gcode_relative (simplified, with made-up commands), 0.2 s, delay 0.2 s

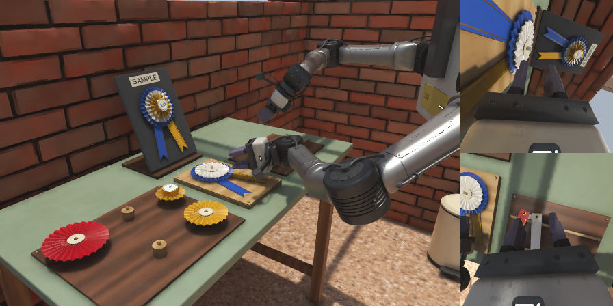R 568 -152 139, 61 -1 -79, -2 -100 0, 43. L 624 80 70, 95 -13 -27, 27 -4 96, 32. Base. Camera 447 1011 488, 19 -90 -39, -98 -20 -1

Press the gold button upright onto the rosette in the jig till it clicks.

G4 P0
